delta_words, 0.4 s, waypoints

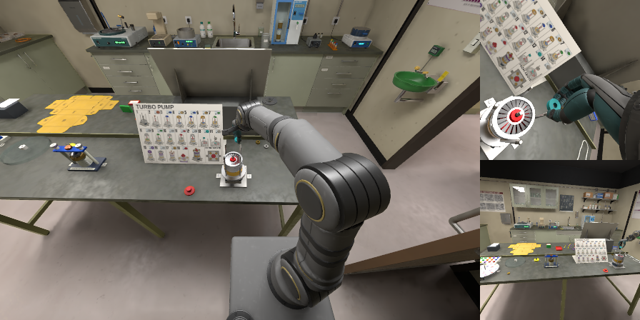R -9 451 497, 0 100 1, -25 -1 97, 20, tips 13 21 105, 18 54 105, 3 53 105. Base. Head 0 50. Camera 689, 0 77 64, 100 0 0

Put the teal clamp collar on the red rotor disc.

R left 20 down 25 near 30 cw 16 close 3t500502500i499498499m500499499 B500500500 E503500
